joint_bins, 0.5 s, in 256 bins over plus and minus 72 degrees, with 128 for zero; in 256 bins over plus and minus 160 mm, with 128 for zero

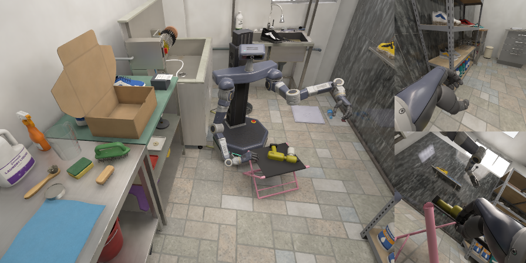R joints 52 21 -67 42 126 -89 -131, 409 -70 293, 19 86 -48, 4 48 87, 2, tips 15 40 123, 21 56 125, 4 57 125, -12 53 122, -27 54 109. L joints -4 100 78 75 -32 -99 -31, 621 351 741, 33 -60 -73, -94 -28 -20, 41, tips 15 -19 124, 21 -75 125, 4 -75 125, -12 -75 122, -27 -77 109. Torso joints 123. Base. Camera 1450 -845 1616, -74 21 -64, 31 95 -5

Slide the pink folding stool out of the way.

124 128 129 128 129 130 128 0 128 127 128 128 128 128 128 128 128 128 128 128 128 128 128 128 128 128 128 128 128 128 109 128 128 128 128 128 128 128 128 128 128 128 128 128 128 128 128 128 128 128
